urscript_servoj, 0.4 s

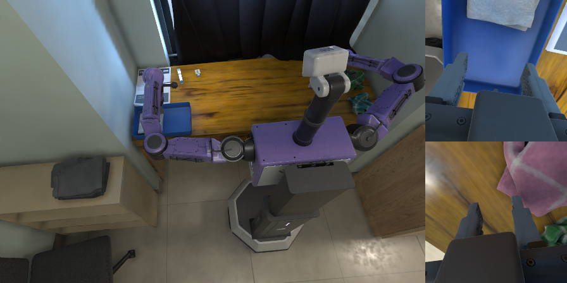R joints 127 48 29 90 -43 -71 -24, 536 -366 73, 0 0 -100, 91 -41 0, 40. L joints 116 88 69 90 -53 -117 131, 442 566 161, 0 6 -100, 100 0 0, 70. Torso joints 667. Base. Camera -342 318 1179, 47 0 -88, -8 -100 -4
servoj([2.2096, 0.8459, 0.5077, 1.5765, -0.7583, -1.2466, -0.4154]) # right
rq_move(147) # right
servoj([2.0291, 1.5380, 1.2011, 1.5759, -0.9323, -2.0462, 2.2918]) # left
rq_move(65) # left
set_torso([0.667])
set_base([0.000, 0.000, 0.0000])

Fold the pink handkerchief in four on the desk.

servoj([2.0564, 0.8322, 0.5626, 1.5132, -0.8425, -1.1541, -0.6413]) # right
servoj([2.0278, 1.5385, 1.2000, 1.5766, -0.9342, -2.0429, 2.2904]) # left
set_base([0.000, 0.000, 0.0004])
